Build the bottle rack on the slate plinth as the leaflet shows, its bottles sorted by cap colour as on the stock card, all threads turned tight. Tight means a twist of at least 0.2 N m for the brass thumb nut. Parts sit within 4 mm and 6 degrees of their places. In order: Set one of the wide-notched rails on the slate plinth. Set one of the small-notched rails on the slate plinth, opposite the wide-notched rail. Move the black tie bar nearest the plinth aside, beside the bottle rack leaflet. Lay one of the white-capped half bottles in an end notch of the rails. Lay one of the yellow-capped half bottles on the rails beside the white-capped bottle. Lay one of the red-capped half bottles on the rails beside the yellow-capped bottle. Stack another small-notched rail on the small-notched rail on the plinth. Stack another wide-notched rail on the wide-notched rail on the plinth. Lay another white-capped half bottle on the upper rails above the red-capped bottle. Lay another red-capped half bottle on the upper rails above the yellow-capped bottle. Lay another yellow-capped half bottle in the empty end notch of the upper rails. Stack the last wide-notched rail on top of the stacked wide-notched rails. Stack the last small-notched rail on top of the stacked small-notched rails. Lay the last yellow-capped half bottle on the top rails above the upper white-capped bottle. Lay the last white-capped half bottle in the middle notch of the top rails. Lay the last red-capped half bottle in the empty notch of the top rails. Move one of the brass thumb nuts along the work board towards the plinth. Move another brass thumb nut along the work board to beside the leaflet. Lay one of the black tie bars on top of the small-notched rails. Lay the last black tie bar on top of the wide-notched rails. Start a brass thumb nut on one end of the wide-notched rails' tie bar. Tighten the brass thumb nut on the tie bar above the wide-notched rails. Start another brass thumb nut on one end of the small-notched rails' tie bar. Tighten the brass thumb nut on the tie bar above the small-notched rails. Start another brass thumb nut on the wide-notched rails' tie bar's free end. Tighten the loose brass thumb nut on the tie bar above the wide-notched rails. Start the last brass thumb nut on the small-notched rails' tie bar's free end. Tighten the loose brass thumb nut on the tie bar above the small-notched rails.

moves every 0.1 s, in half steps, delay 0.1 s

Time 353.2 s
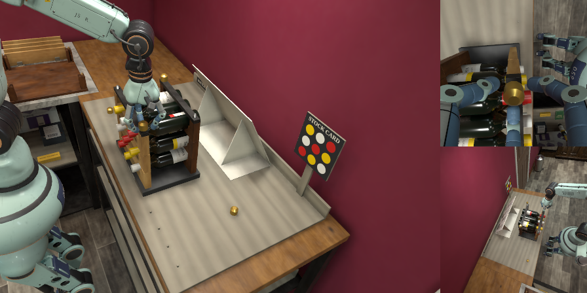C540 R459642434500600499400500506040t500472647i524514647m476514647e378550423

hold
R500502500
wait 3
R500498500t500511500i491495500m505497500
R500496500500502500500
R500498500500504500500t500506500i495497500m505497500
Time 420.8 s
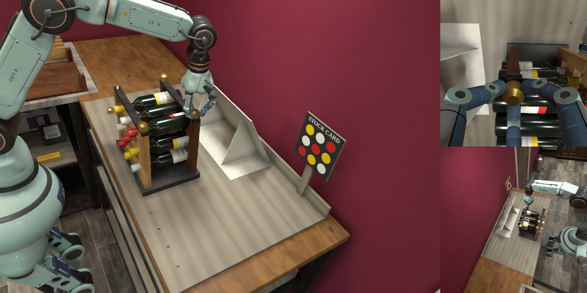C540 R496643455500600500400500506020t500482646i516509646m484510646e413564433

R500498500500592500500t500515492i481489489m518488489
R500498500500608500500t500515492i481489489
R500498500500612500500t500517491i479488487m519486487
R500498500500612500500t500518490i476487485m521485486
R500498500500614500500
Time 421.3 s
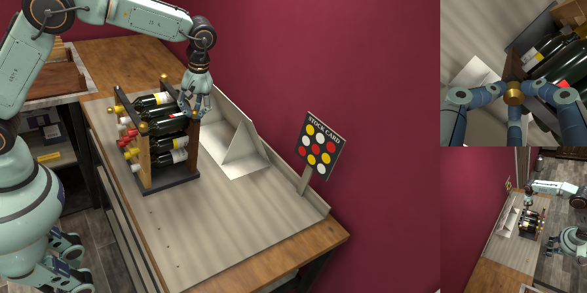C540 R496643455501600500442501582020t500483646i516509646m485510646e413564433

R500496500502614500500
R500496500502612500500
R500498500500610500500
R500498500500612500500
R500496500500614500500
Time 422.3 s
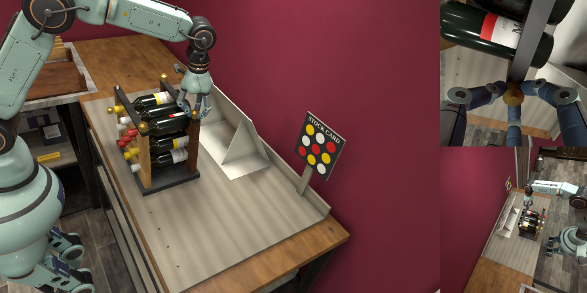C540 R496644455501600500600499499020t500482646i515509645m485510646e413564433

R500498498500610500500
R500498500500610500500
R498496500500612500500
R498496500500612500500t500519490
R498498500500612500500
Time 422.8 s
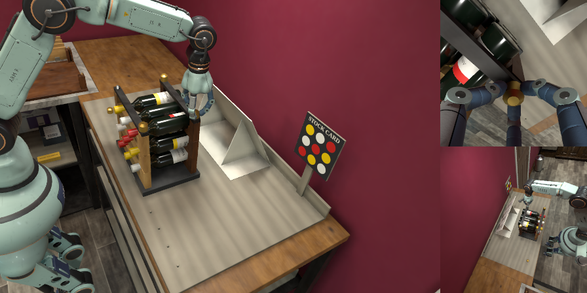C540 R496644455500600500558499419020t500482646i515509645m485510646e413564433

R498498500500610500500
R500496500500612500500
R500496500500612500500
R498498500500612500500
R498498500500612500500
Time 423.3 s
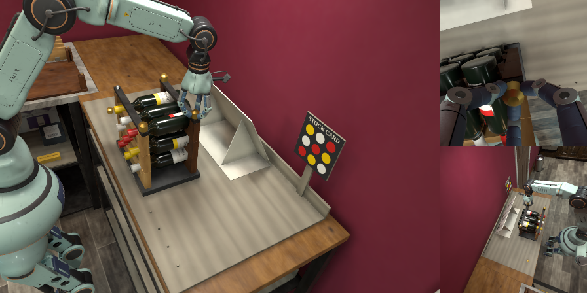C540 R496644455500600500460500408020t500482646i515509645m485510646e413565433

R500496500500612500500
R500496500500604500500
R500496500500566500500
R500496500500526500500
hold
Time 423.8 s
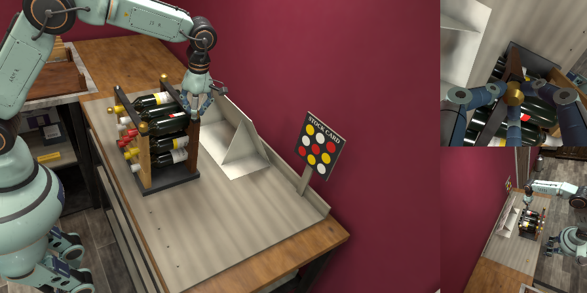C540 R496644455500600500410500457020t500482646i515509645m484510646e413565433

hold
Ri478487485m519484486
hold
hold
R500494500
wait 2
Rt500510495i488493494m511491494
R500494500500498500500t500499500i499500500m501500500
R500494500500494500500t500498500i502501500m498501500
R500496500500484500500t500497500i503502500m497502500
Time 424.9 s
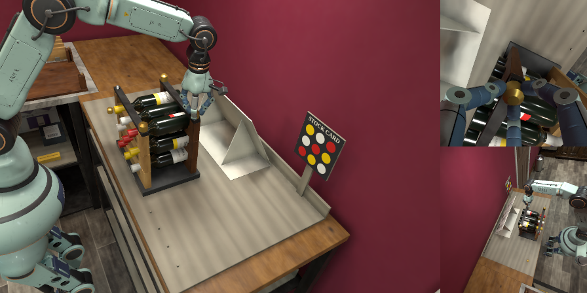C540 R496643455500600500411500454025t500480646i517511646m482511647e413565433

R498498500500450500500t500493499i506503499m494503499
R498500500500412500500t500492500i507503500m494503500
R500500500500394500500t500495500m496502500
R500500500500390500500i503501501
R500502500500392500500
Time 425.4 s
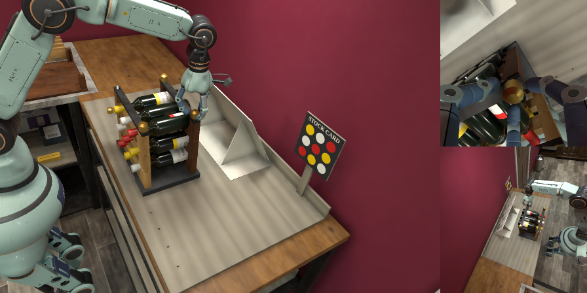C540 R496643455501600500466500406039t500472646i524514646m476514646e413564433

R500500500500390500500
R500500500500390500500
R500500500500392500500
R500500500500392500500
R500500500500390500500
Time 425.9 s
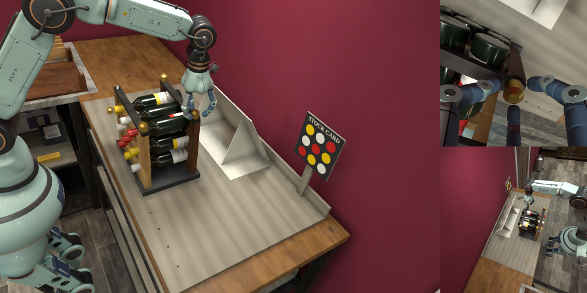C540 R496643455501600500562499422040t500472646i524514647m476514646e413564433

R500500500500388500500
R500500500500390500500
R500500500500392500500
R500500500500392500500
R500500500500390500500
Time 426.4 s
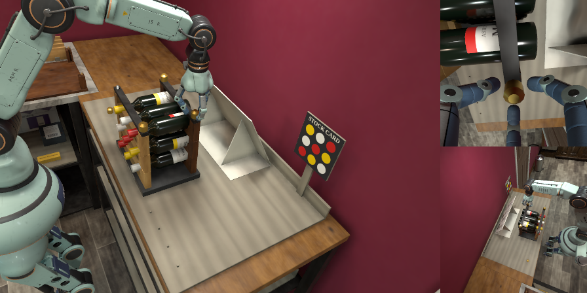C540 R496643455501600500599499513040t500472646i524514647m476514646e412564433

R500500500500390500500
R500500500500392500500
R500500500500390500500
R500500500500390500500
R500500500500392500500
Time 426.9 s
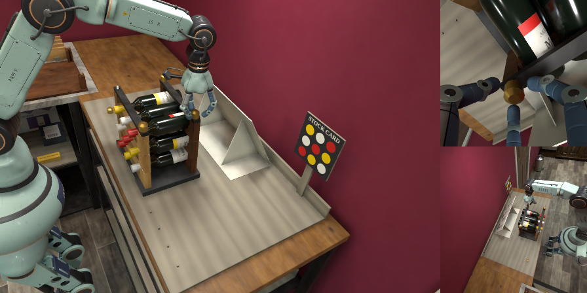C540 R496643455501600500541499591040t500472646i524514647m476514646e413564433

R500500500500390500500
R500500500500390498500
R500500500500390498500
R500500500498392500500
R500500500498392500500
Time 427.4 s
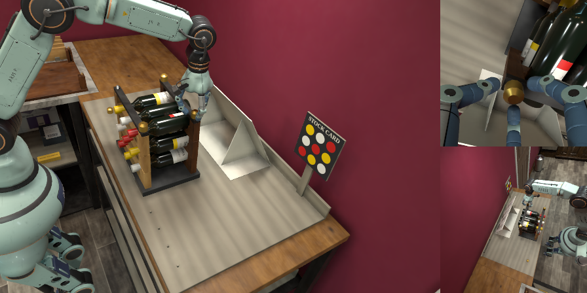C540 R496643455500600500443500582040t500472646i524514647m476514646e413564433

R500500502500392500500
R500500500500390500500
R500500500500396500500
R500500498500422500500
R500502498500448500500
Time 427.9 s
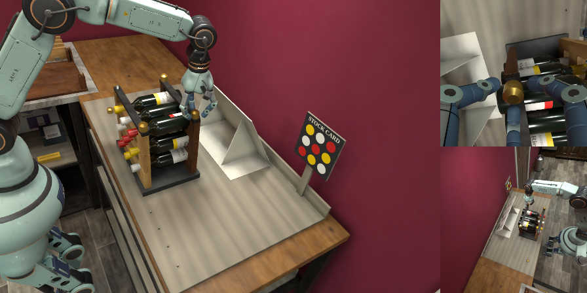C540 R496643455500600500400500504040t500472646i524514647m476514646e413565433

R500502498500474500500
hold
hold
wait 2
R500502500
R500504500
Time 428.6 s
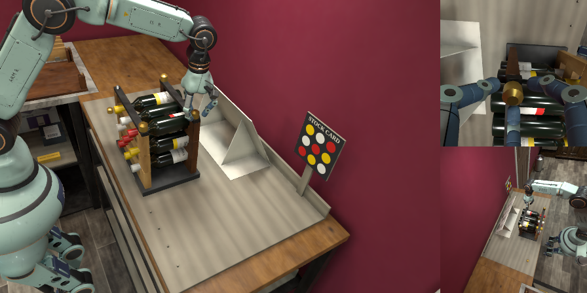C540 R496643455500600500400500493040t500472646i524514647m476514646e413565433

hold
hold
hold
R502498500t500510500i491495500m509495500
R502496502500502500500t500507498i490494496m509495497
R500496502500504500500t500502500i497498499m502498500
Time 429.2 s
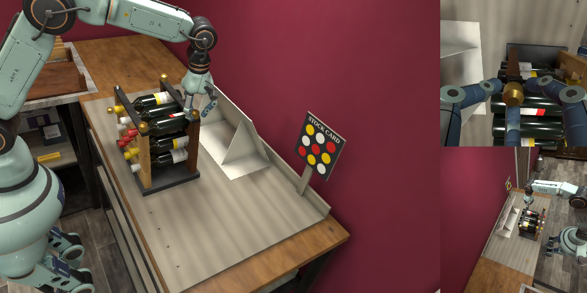C540 R496643455500600500400500494026t500479646i518510646m482511646e413565433

R500498500500506500500t500503501i497498501
R500500500500508500500t500502501i502502501m498501501
R500500500500518500500t500504501i502502501
R500500500500550500500t500508496i489494494m511494495
R500500500500584500500t500517491i477487487m523487487
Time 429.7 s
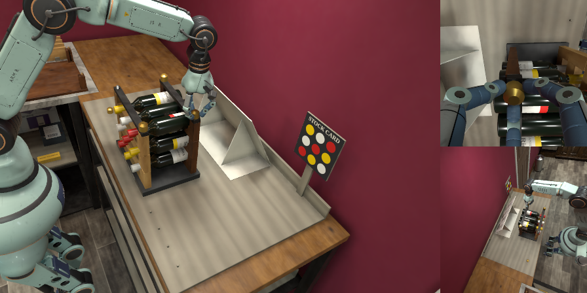C540 R496643455500600500401500514023t500482646i517510646m482511646e413565433

R498500500500600500500t500524485i469482478m530482479
R500500500500602500500t500525484i467482475m531482477
R500498500500604500500t500526484m531481476
R500498500500604500500t500525484m530482477
R500498500500604500500t500524485
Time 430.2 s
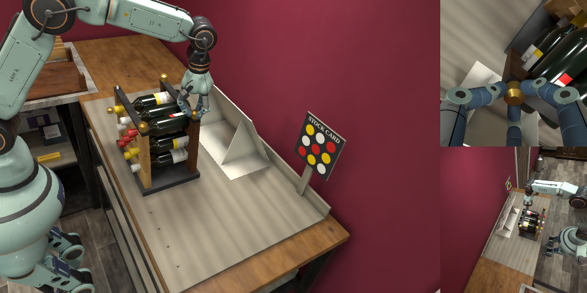C540 R496643455500600500453500588019t500483645i516508645m485510645e413565433

R500498500500604500500
R500498500500604500500
R500498500500604500500
R502498500500604500500i467484476m529481478
R502498500500604500500
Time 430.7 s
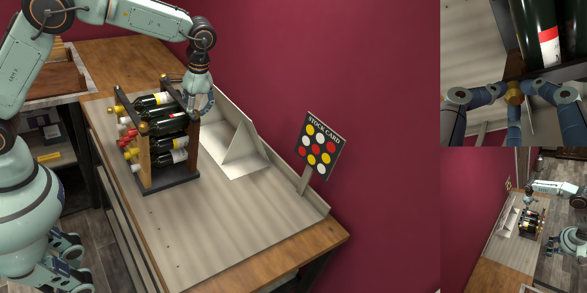C540 R496643455501600500546500589019t500483645i516508645m485510645e413564433

R502498500500604500500
R502498500500604500500
R502498500500602500500
R502498498500604500500
R502498498500604500500
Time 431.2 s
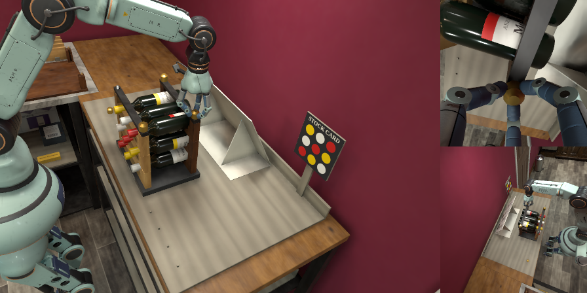C540 R496644455501600500599499512019t500483645i516508645m484509645e413564433

R502498498500598500500
R502498498500580500500
R502498498500560500500
R500498498500552500500
R500498498500550500500m529481478
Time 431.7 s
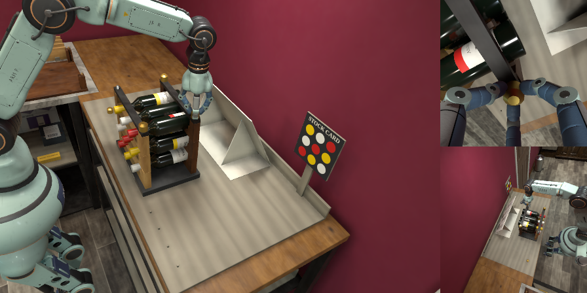C540 R496644455501600500581499442019t500483645i516507645m484509645e413564433

R500498498500548500500
R500498498500548500500
R500498498500548500500
R500498498500548500500
R500498498500548500500
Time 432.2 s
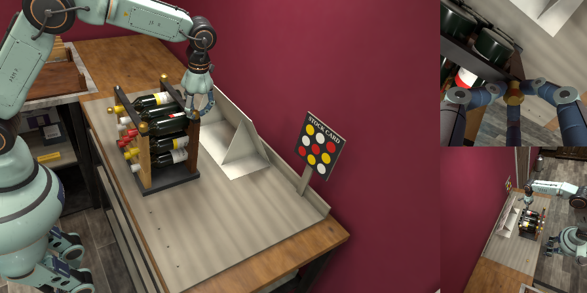C540 R496644455501600500548499412019t500483645i516507645m485509645e413564433

R500498498500548500500
R500498498500550500500i466486476m527480478
R500498498500550500500
R502498498500550500500
R502498498500546500500
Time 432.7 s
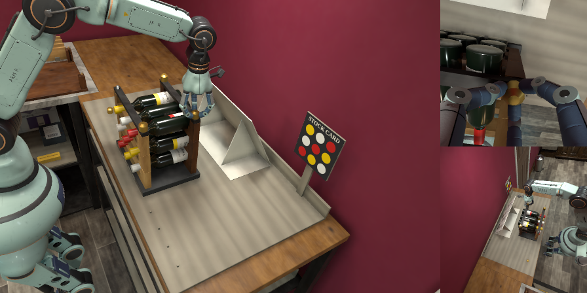C540 R496644455500600500505500400019t500483645i517506645m486510645e413565433

R500498498500534500500i465488476m526478478
R502498498500524500500
R502498498500520500500i464490475m524476478
R502498498500518500500
R500500500500494500500
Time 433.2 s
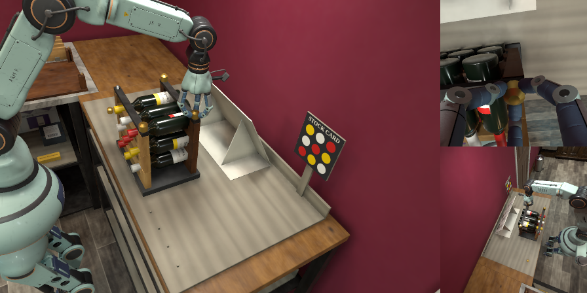C540 R496644455500600500486500401019t500483645i518505645m486511644e413565433

Rt501524485i463491475
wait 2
Rt501524485m524476478
Rt500514493i478492488m516487490
R500498498t500501499i498499499m502498499
R500496500t500498500i501501500m499501500
R500496500t500497500i502502500m497502500
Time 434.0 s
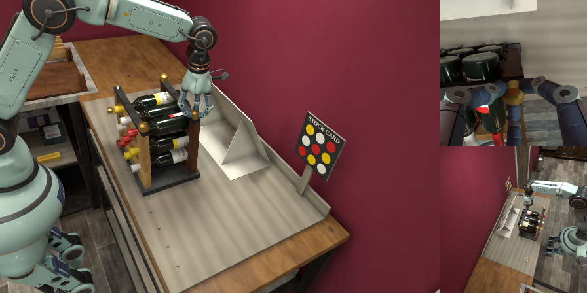C540 R496644455500600499492499400022t500481646i519506645m485510645e413565433

R500494500t500491500i507506500m492504500
R500494500t500488501i509509501m488505501
R500486500t500491501i507507501m491504501
R500470500m495502501
R495454505500498502500i501502500
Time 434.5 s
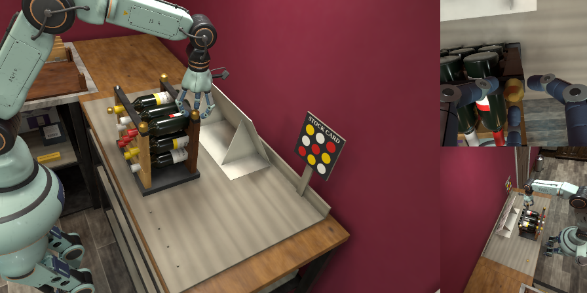C540 R496639455500600500492500400047t500468647i528515646m473516646e412564433

R487446514499492504500
R473454530499480506500
R456480545498464510500
R444500554498450512500
R444508554498446514500
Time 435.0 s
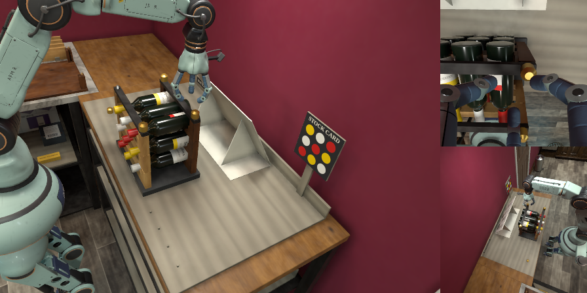C540 R488631463495600498512498401048t500468647i528516646m473516646e409563436

R447508548500446512500
R450508544502446512500
R450506542502446512500
R451506540502446511500
R451508540504446511500
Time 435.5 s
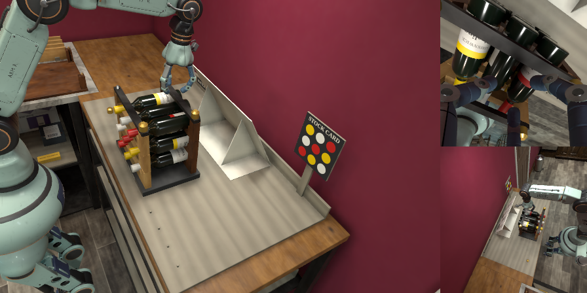C540 R474633475487599493559502420048t500468647i528516646m473516646e405562440

R451510538504448513500
R453510539504448513500
R453510537506446511500
R453512537506446511500
R451514538506446511500
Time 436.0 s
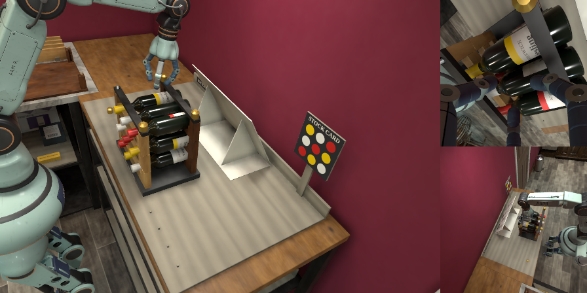C540 R461636485482598488590512459048t500468647i528516646m473516646e401561444

R453518539506446511500
R455520539507448509500
R455524539507448509500
R457528539509446510500
R461532540509446510500
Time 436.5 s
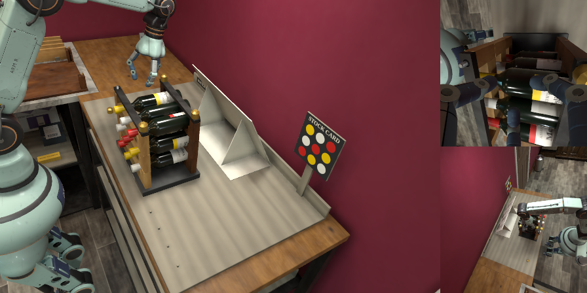C540 R447642497480596483596522514048t500468647i528516646m473516646e398561449

R461534540509446508500
R461536542509446506500
R461538542509448506500
R461542542509446506500
R462544542509446506500
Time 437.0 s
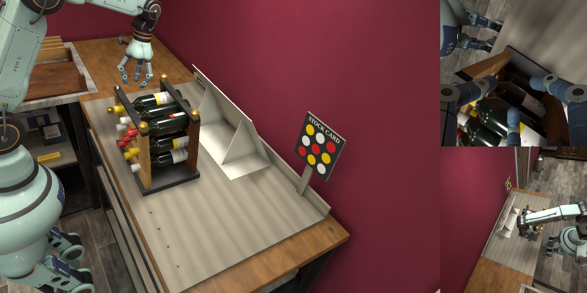C540 R436652508483597481576525561048t500468647i528516646m473516646e396563455

R462546544510446504500
R460546544512446504500
R459546542512448504500
R459548542512448502500
R459550542512446502500
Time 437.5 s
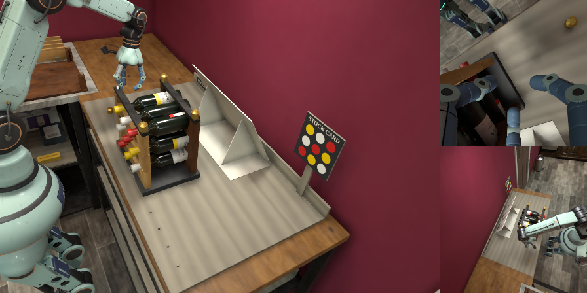C540 R426664519489598482540521589048t500468647i528516646m473516646e393566462

R458550544514446502500
R456550545514448500500
R454552545514448500500
R452556545512446500500
R450558546512446498500
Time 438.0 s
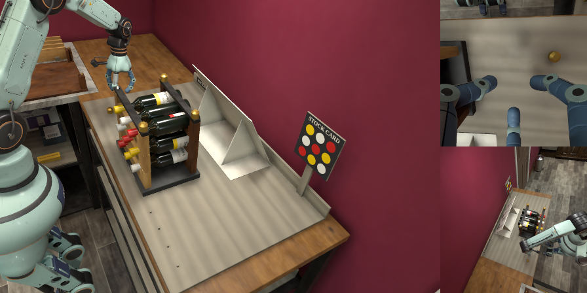C540 R414678531495599490490510599048t500468647i528516646m473516646e390569470

R447560548515450496500
R443564549515454496500
R450562542512462498500
R469554527506478499500
R486542514504490499500
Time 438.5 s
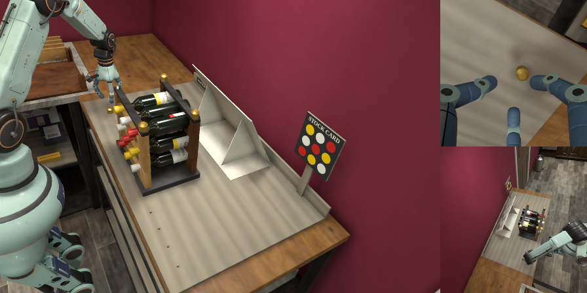C540 R400694543500600499451501587048t500468647i528516646m473516646e385576480

R495520503
hold
hold
hold
R502512500t500505500i496498500m504498500
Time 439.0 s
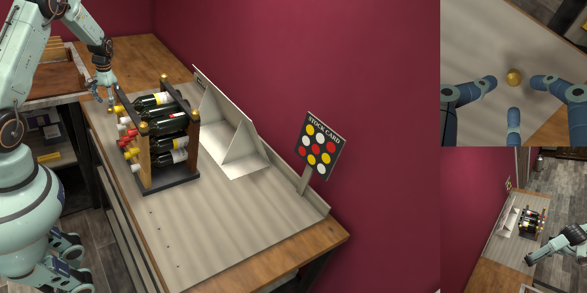C540 R399698544501600501449500586048t500468647i528516646m473516646e385577481

R502526502
R502532502500500502500t500505500m504498500
R500532500t500504500i496498500m504497500
R500530500t500503499i497498499m503498499
R500528500t500511495i486492494m514492494
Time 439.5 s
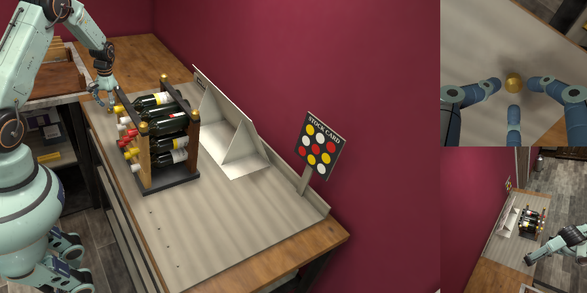C540 R399706544500600500449500586034t500475646i522513646m478513646e387581485

R500520500t500504499i496498499m504497499
R500514500t500508497i490494496m510494496
R500512498t500494503i505503503m494503503
R500514498t500493503i507504504m493504504
Rt500493503i508505504m492505504
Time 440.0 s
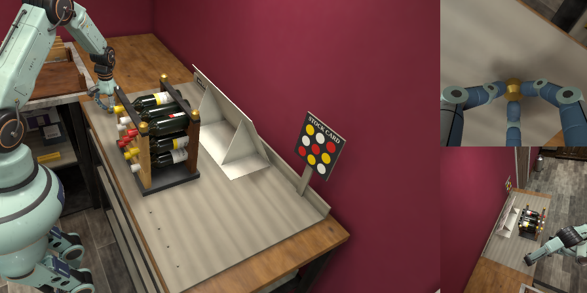C540 R399709544500600501449499586026t500478645i518510645m482510645e387583486

R500504502t500498501i503502502m496502502
Rt500501500i499500500m500500499
Rm501499499
Rt500506499i494497499m506497499
R500500500t500506500m504498500
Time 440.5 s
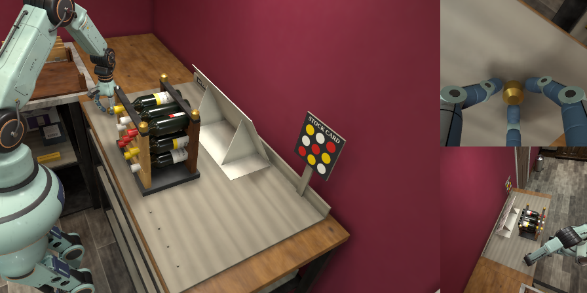C540 R399710544500600500449500586031t500477647i520512647m479512647e387583486

R500502500t500505500i495497500m504498500
Rt500501500i499499500m501499500
R500502500t500508496i489493495m511494495
Rt500515492i482489489m519489489
Rt500516492i480488488m520489488
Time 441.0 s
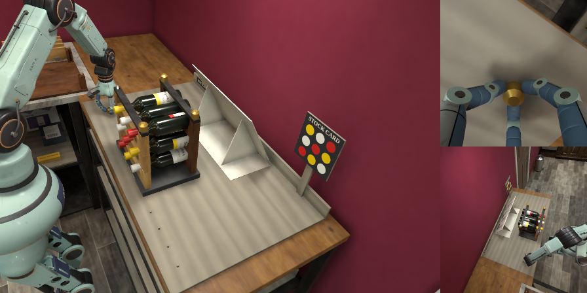C540 R399711544500600500449500586021t500482646i516509646m484509646e387583487

Rt500514493i482490489m518490489
Ri482490489m519489489
Rm518490489
hold
hold
R500474500
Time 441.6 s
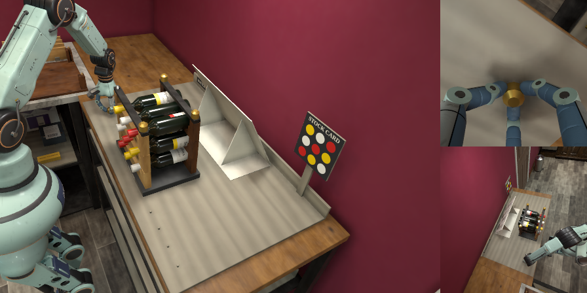C540 R399711544500600500449500586020t500482646i515509646m484509645e387583487

R503444496498498500500
R507422483496492499500t500515493i481490489m519489489
R514412468494486499500t500516492i480489487m520488488
R522408455494478501500t500518490i477487484m523487485
R525408445494468501500t500520489i475486482m525486483
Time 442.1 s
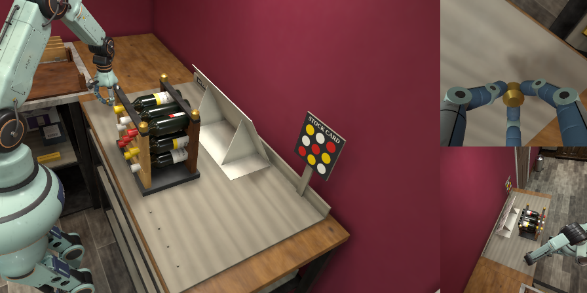C540 R402693540501600498443502582020t500482646i515509645m484509645e386572475

R526410441495458503500t500521488i474486482m527485482
R528408440499452504500t500522488i473485481m528484481
R529410438501448506500t500522487i473485480m528484480
R529412438503446507500
R529414438505444505500
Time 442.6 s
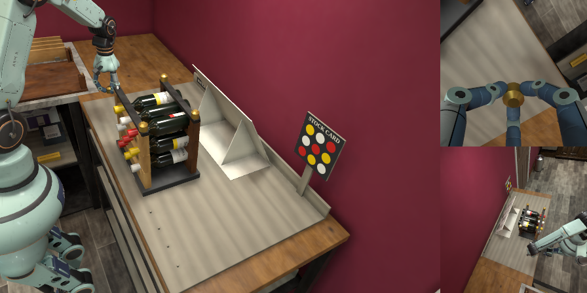C540 R410666522498600497412499547019t500483645i515509645m484509645e384559454

R529416436505444505500i472484480m529483479
R531420434506444503500
R534422433506444501500t500523487i471484479m530483478
R534424431506448499500
R537428425505450497500
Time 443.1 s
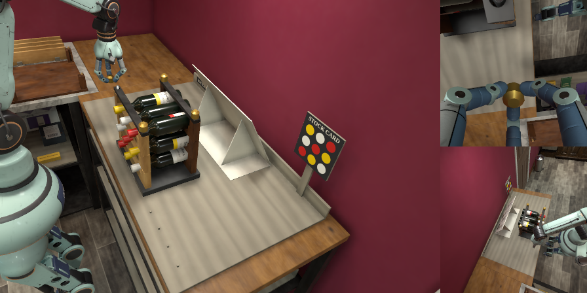C540 R419644504496600502400496497019t500483645i515509645m484509645e378551433

R541442422501458494500
R543458426497468493500
R531488446495480493500
R517514472495492495500
R508516489
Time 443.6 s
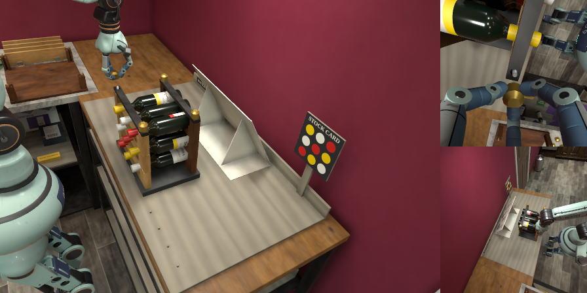C540 R427636488500600501404501473019t500483645i515509645m484509645e372549424

hold
hold
hold
R502504500
R502508500
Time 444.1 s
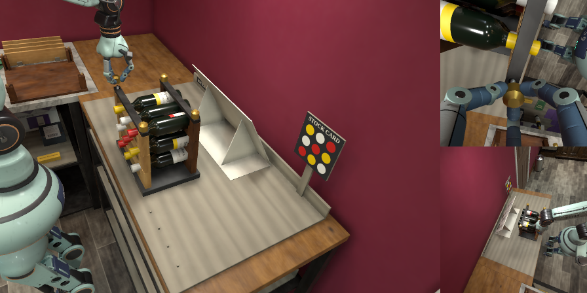C540 R428638488501600500404501473019t500483645i514509645m484509645e373549425

R502510500
R500510500t500522488i472485480
R500512500
R500514500
R500512500
